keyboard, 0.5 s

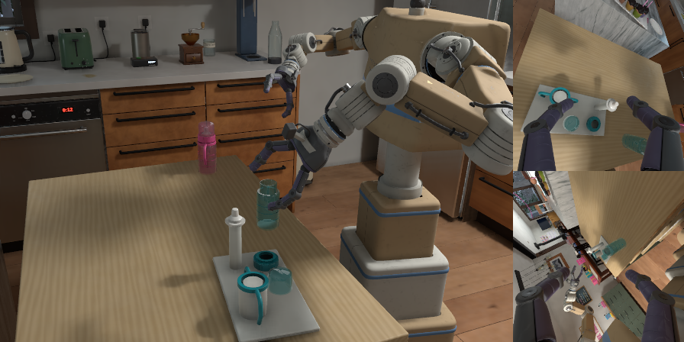R 63 391 1490, -28 43 -86, 56 80 22, 85, tips 0 -52 146, 0 50 147. L 20 395 884, -70 71 12, -36 -48 80, 81, tips 0 51 147, 0 -47 147. Base. Camera 659, 0 38 92, 100 -1 0

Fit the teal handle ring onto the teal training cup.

R> d21 f60 s85 k22 e17 l29 x1 L> a14 f70 s37 k8 q10 l13 x2 thumb 0 2 0 index 0 -5 0
